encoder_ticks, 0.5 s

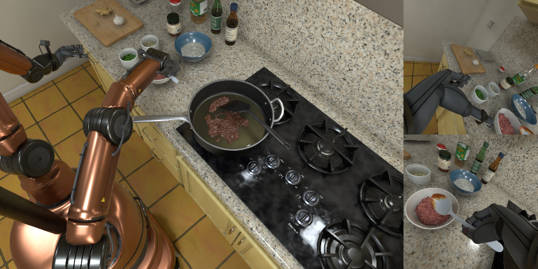R joints -49 79 -35 45 24 41 30, 582 263 132, -18 33 -93, 98 8 -16, 0, tips 14 36 103, 20 44 105, 5 42 103, -8 36 47. L joints 33 6 -29 132 -51 -42 111, 369 510 211, 92 -26 -30, -17 -94 31, 81, tips 13 10 103, 18 -89 104, 3 -89 105, -11 -90 102. Torso joints 190. Camera 214 -404 962, 31 38 -87, 76 -65 -1
1496,2943,1647,2555,2321,2514,2388,0,14,36,103,20,44,105,5,42,103,-8,36,47,2424,2116,1718,3548,1470,1565,3308,81,13,10,103,18,-89,104,3,-89,105,-11,-90,102,190

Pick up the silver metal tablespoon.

1508,2970,1656,2514,2321,2516,2380,0,14,40,102,19,41,104,5,41,103,-8,36,46,2424,2116,1718,3547,1470,1564,3309,81,13,10,103,18,-89,104,3,-89,105,-11,-90,102,190
